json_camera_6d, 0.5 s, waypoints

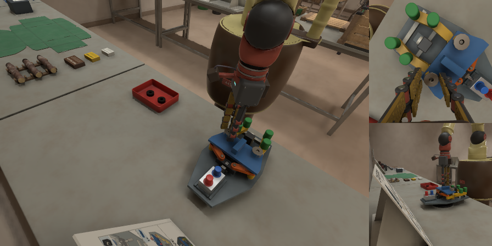R 130 18 549, -8 71 70, -6 70 -71, 35. Base. Camera 504, 8 -71 -70
{"arm": {"position": [0.130, 0.018, 0.549], "rotation": [0.995, 0.097, 0.015, -0.057, 0.697, -0.715], "gripper": 0.035}, "base": [0.000, 0.000, 0.000]}

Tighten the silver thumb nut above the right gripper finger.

{"arm": {"position": [0.130, 0.018, 0.549], "rotation": [0.988, -0.038, 0.148, 0.132, 0.705, -0.697], "gripper": 0.017}, "base": [0.000, 0.000, 0.000]}
